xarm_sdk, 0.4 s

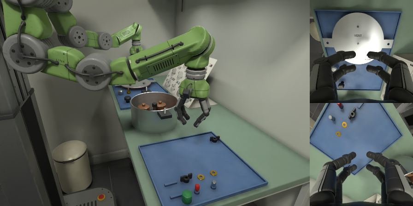R 501 -288 147, 0 -1 -100, -71 70 0, 24, tips 18 -20 146, 18 20 146, -18 20 146, -18 -20 147. L 504 530 147, 0 -1 -100, 100 -1 0, 24, tips 18 20 131, 18 -20 131, -18 -20 131, -18 20 131. Base. Camera 204 -790 465, 28 87 -41, 95 -31 -1
right.set_servo_cartesian([500.8, -287.7, 146.8, -179.9, -0.3, -134.4])
right.set_gripper_position(162)
right.move_thumb(18.3, -19.8, 146.2)
right.move_index(18.4, 20.2, 146.4)
right.move_middle(-18.4, 19.7, 146.4)
right.move_ring(-18.4, -20.0, 146.8)
left.set_servo_cartesian([503.8, 530.2, 146.6, -179.8, 0.4, 89.5])
left.set_gripper_position(161)
left.move_thumb(18.4, 19.9, 130.7)
left.move_index(18.4, -20.0, 130.7)
left.move_middle(-18.4, -20.0, 130.8)
left.move_ring(-18.4, 19.9, 130.5)
base.move(0.0, 0.0, 0.0)

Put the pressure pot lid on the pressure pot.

right.set_servo_cartesian([500.8, -291.5, 145.6, -180.1, 0.0, -134.4])
right.set_gripper_position(165)
right.move_thumb(18.3, -20.4, 146.2)
right.move_index(18.4, 20.4, 146.4)
right.move_middle(-18.4, 19.5, 146.3)
right.move_ring(-18.4, -19.4, 146.8)
left.set_servo_cartesian([504.0, 526.2, 149.3, -179.8, 0.0, 89.5])
left.set_gripper_position(163)
left.move_thumb(18.4, 20.0, 130.7)
left.move_index(18.4, -20.8, 130.7)
left.move_middle(-18.4, -20.8, 130.7)
left.move_ring(-18.4, 20.0, 130.5)
base.move(-0.4, -2.5, 0.0)
